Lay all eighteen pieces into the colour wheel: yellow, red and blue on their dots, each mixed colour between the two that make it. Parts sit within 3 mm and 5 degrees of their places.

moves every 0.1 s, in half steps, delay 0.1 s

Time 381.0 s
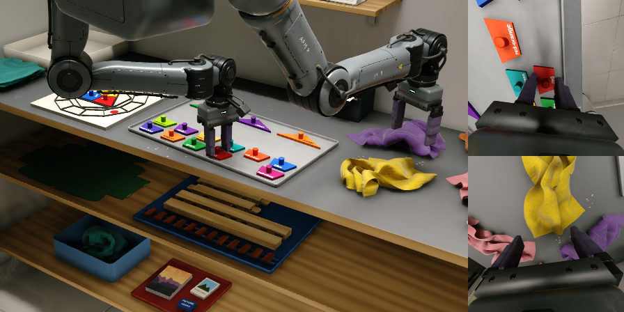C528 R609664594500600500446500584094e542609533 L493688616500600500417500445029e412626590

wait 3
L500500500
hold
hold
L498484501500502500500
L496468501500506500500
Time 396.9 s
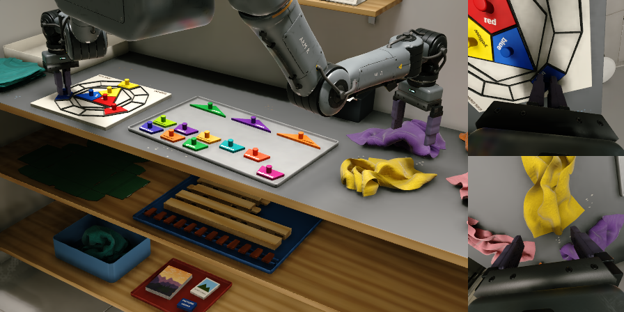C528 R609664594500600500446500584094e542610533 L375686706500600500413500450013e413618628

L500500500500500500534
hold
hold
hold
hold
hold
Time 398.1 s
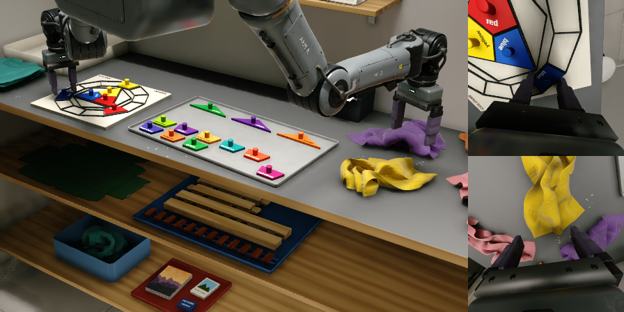C528 R609664594500600500446500584094e542610533 L375684706500600500413500451047e413618627

L533464487498512501500
L559480476500516500500
L580496468500520500500
L595502462500522500500
L601500462500522500500
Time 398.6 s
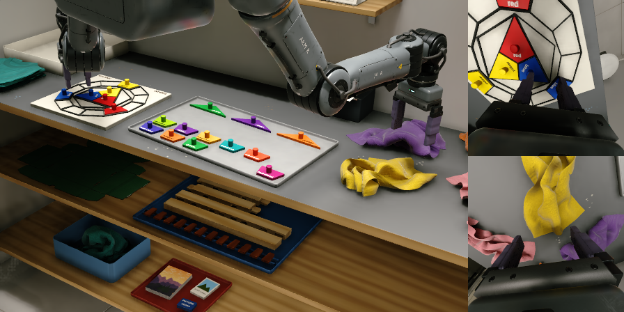C528 R609664594500600500446500584094e542610533 L393678699499600500406500466047e415623614

L601500462499520498500
L601502462499520498500
L602500464500522500500
L603500461500522500500
L603500461499520498500
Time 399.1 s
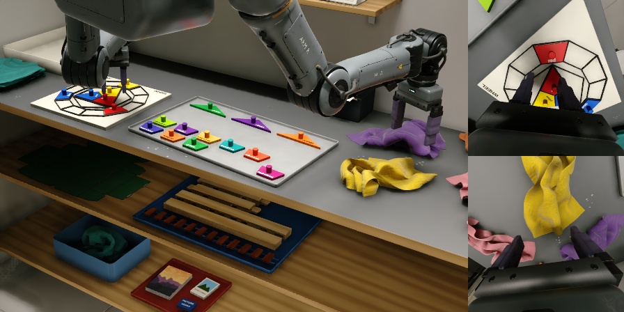C528 R609664594500600500446500584094e542610533 L421678689499600500401499486047e417626601

L603500461499520498500e499502481
L603500461500522500500
L601500462500522500500
L601502462499522498500
L603502461499520498500
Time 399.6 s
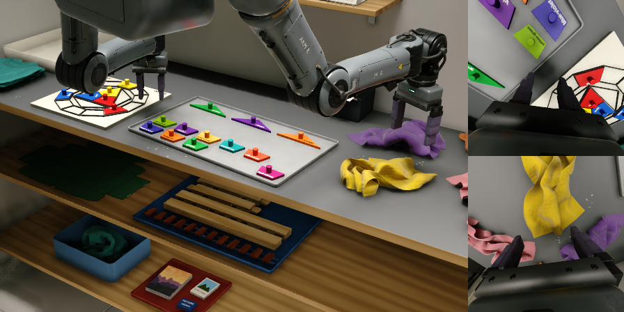C528 R609664594500600500446500584094e542610533 L450678678499600500400499507047e417626597

L603500461499520498500
L603498461500522500500
L601500462500522500500
L601500462499520498500
L603500461499520498500
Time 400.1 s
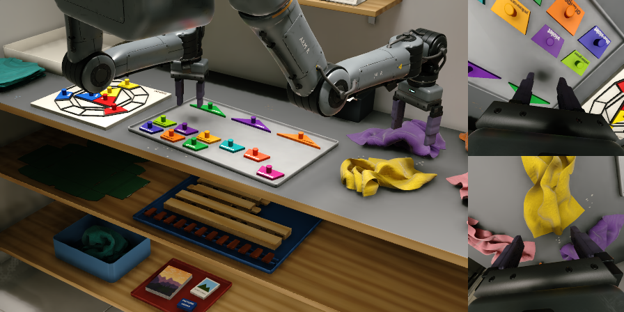C528 R609664594500600500446500584094e542610533 L475678668499600500403499525047e420626599

L603500461499522498500
L603498461500522500500
L603498461500520500500
L603500461499522498500
L603500461499522498500
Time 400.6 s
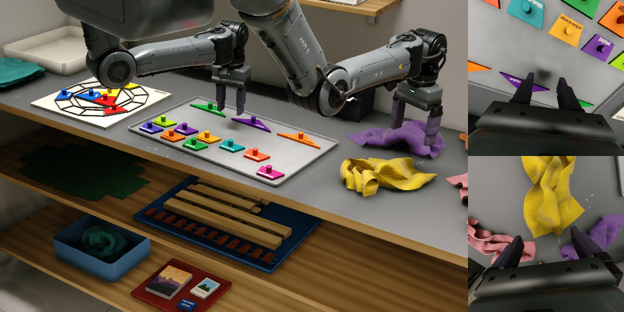C528 R609664594500600500446500584094e542610533 L507678656500600500411500546047e435625605

L603500461500520500500
L603498461500520500500
L603498461499522498500
L601502462499522498500
L589510465499520498500
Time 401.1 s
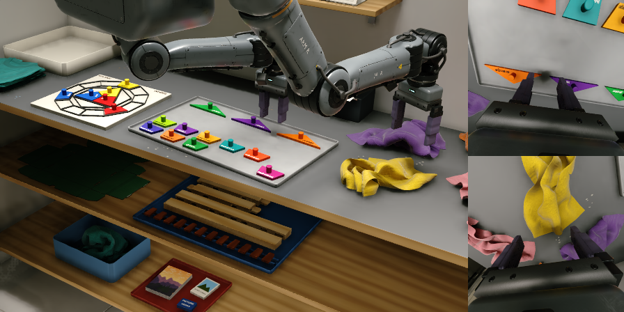C528 R609664594500600500446500584094e542610533 L533678646500600500421500561047e452620606

L574516470500518500500
L554520479500514500500
L535518486499510498500
L515510494
hold
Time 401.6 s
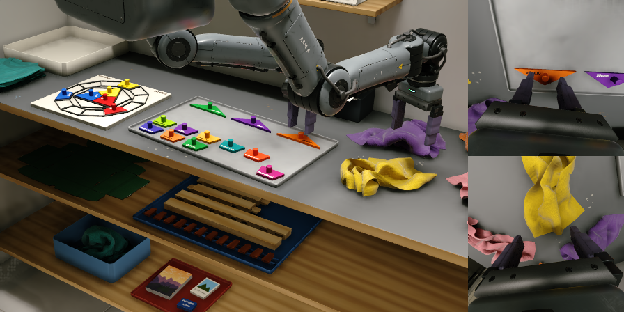C528 R609664594500600500446500584094e542610533 L549682640500600500430500571047e468613605

hold
hold
L500502500
hold
L500500500
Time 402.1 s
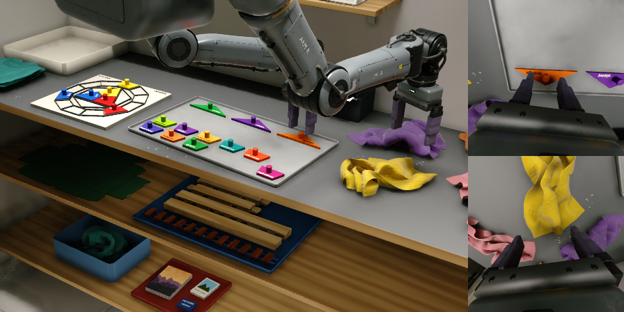C528 R609664594500600500446500584094e542610533 L549682640500600500430500571047e468613604

hold
L500502500500500500460
L500520500500500500460
L500534500500500500460
L500526500500500500460
L500510500500500500470
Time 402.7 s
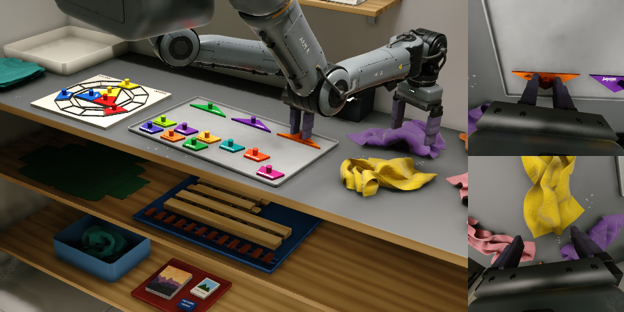C528 R609664594500600500446500584094e542610533 L548687640500600500430500571023e469612604

hold
L500502500
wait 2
L498486501500502500500
L496470501
L484460509500506500500
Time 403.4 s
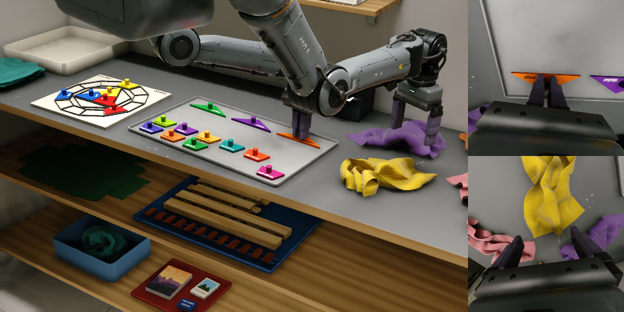C528 R609664594500600500446500584094e542610533 L548685640500600500431500572013e468613604

L468456517500512500500
L444462527501516502500
L424472537501518502500
L412486544500518500500
L404496547500518500500
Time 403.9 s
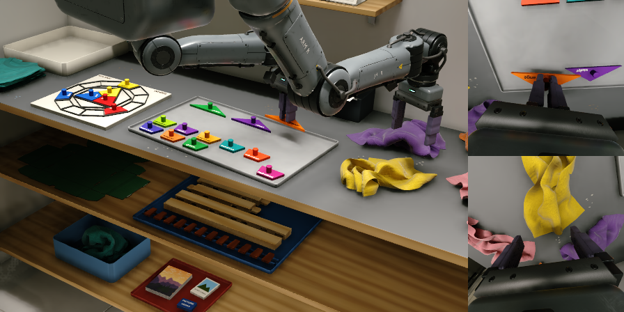C528 R609664594500600500446500584094e542610533 L537676646500600500439500580013e456618606

L403500547500520500500
L404500547500520500500
L406502546499518503500
L405502548501518502500
L405500548500518500500
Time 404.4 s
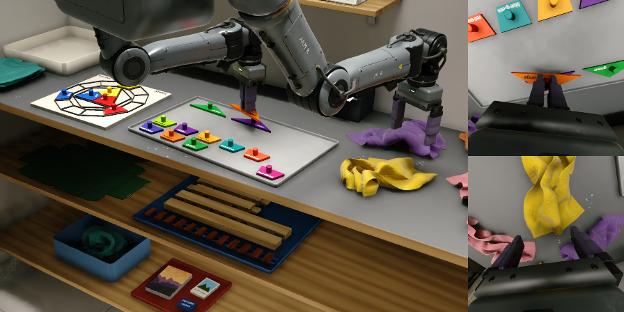C528 R609664594500600500446500584094e542610533 L510675659500600500455500589013e439624604

L404500547500518500500
L404500547501520502500
L404500547501520502500
L404500547500518500500
L404500547500518500500
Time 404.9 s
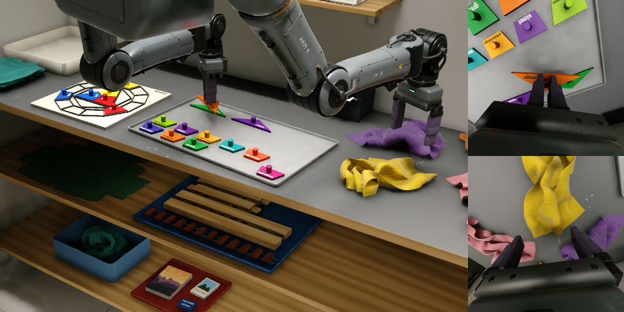C528 R609664594500600500446500584094e542610533 L481675673500600500474500596013e428626599

L404500547501518502500
L405500548501518502500
L405500548500518500500
L406500546500520500500
L406500546501520502500
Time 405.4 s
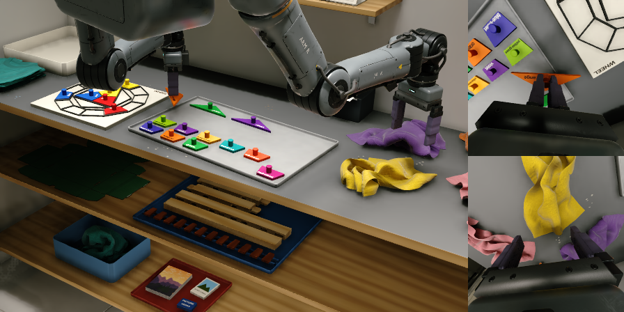C528 R609664594500600500446500584094e542610533 L455675687500600500491500600013e428626601

L404500547501518502500
L403498549500518500500
L407500548500518500500
L417500541500518500500
L429502533501516502500
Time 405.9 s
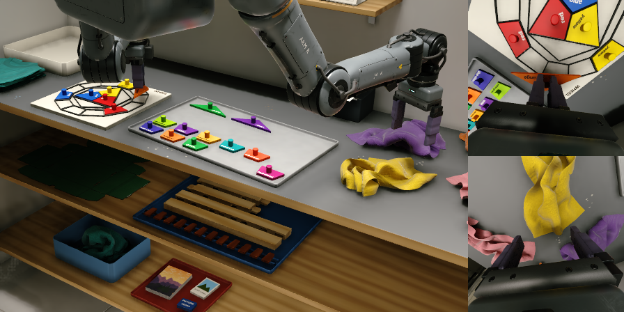C528 R609664594500600500446500584094e542610533 L429676699500600499510501600013e425624611

L449510524503512501500
L467516515502508499500
L486510508500504500500
L496504501
L500500500
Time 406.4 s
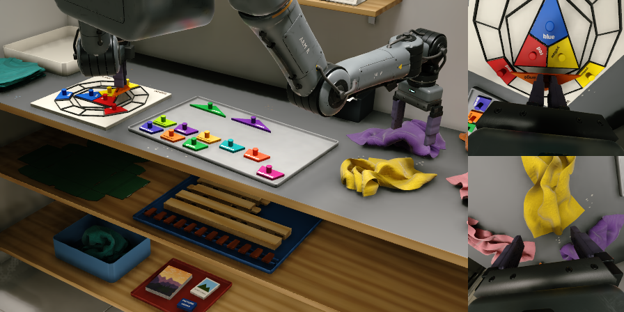C528 R609664594500600500446500584094e542610533 L418678704500600500518500598013e423623615

hold
hold
hold
L500516500
L500532500
L497532499
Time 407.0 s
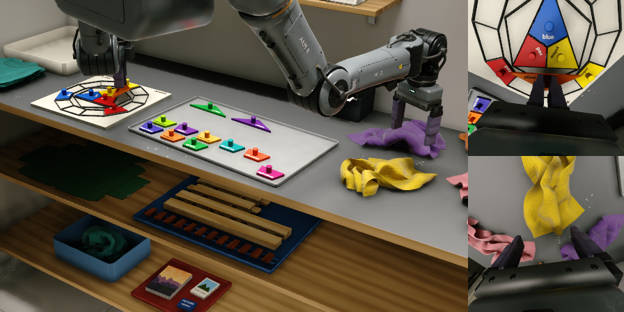C528 R609664594500600500446500584094e542610533 L418680704500600500518500598013e422623615

L498524501
L501516502
L503510501
L500506500
hold
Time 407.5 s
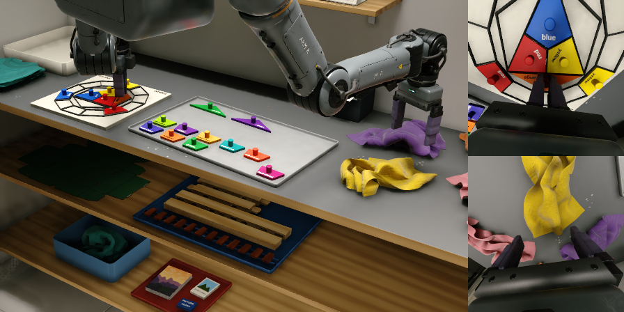C528 R609664594500600500446500584094e542610533 L418685704500600500518500598013e421623615

hold
L500500500500500500534
hold
hold
hold
hold
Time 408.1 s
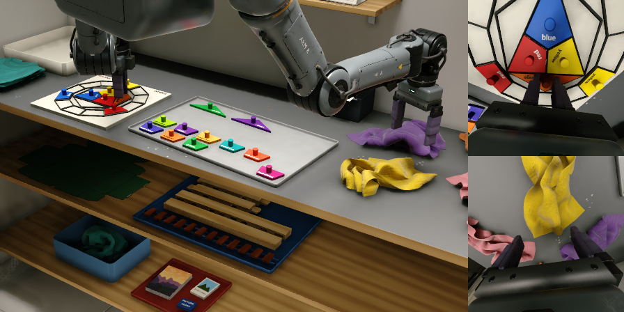C528 R609664594500600500446500584094e542610533 L418686704500600500518500598040e421623615

hold
L500492500500502500500
L502478499
L511466496500506500500
L524462490500512500500
